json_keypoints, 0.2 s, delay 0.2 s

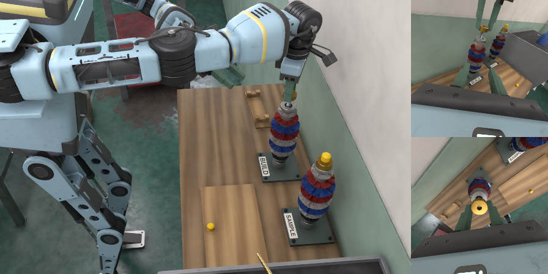R 629 -94 300, 0 1 -100, -37 -93 -1, 34. L 493 18 260, 71 -63 -31, -66 -75 1, 43. Base. Camera 412 -938 971, -1 71 -70, 100 -1 -2
{"right": {"points": [628.8, -94.4, 419.7, 639.0, -68.5, 299.8, 619.1, -118.7, 299.5]}, "left": {"points": [407.8, 93.8, 297.4, 472.8, -5.1, 260.3, 514.0, 41.9, 259.7]}, "base": [0.0, 0.0, 0.000]}

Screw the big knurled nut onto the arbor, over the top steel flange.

{"right": {"points": [628.8, -94.7, 398.1, 632.9, -84.8, 278.2, 625.6, -103.4, 278.0]}, "left": {"points": [407.6, 93.9, 297.7, 472.5, -5.1, 260.6, 513.7, 42.0, 260.0]}}
